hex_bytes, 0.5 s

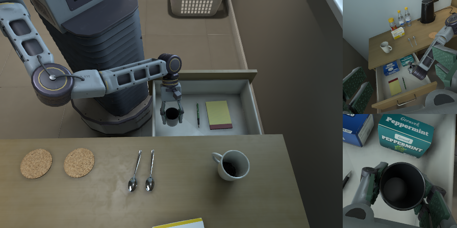R 24 813 406, 7 78 -62, -100 2 -9, 56. L 76 277 704, -6 52 -85, -100 2 8, 112. Camera 908, 2 89 46, 100 -3 0

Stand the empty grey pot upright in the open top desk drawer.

70980DA3D7E48117E0896800800800800800800000
